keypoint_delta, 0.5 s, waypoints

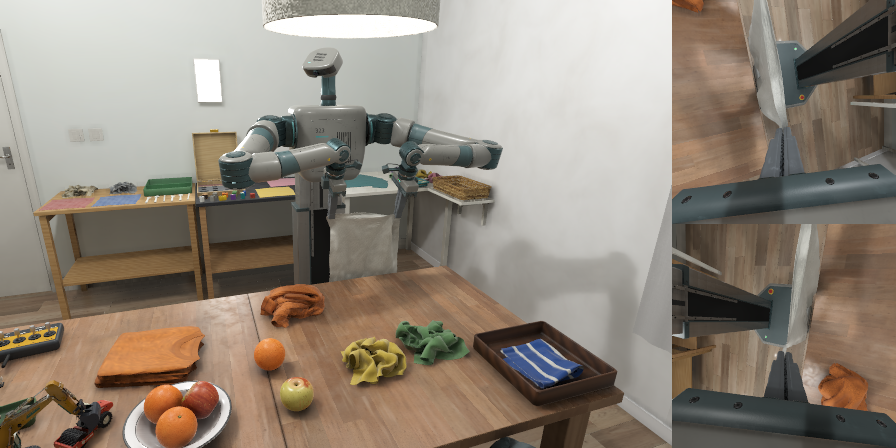R -16 447 1450, -8 95 30, 28 31 -91, 2. L 241 468 1531, -10 95 29, -28 -31 91, 2. Base. Camera 712, 0 32 95, 100 0 0

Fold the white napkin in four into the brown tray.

R516506445509512466507504474 L514506454513512468511504476 B500500500
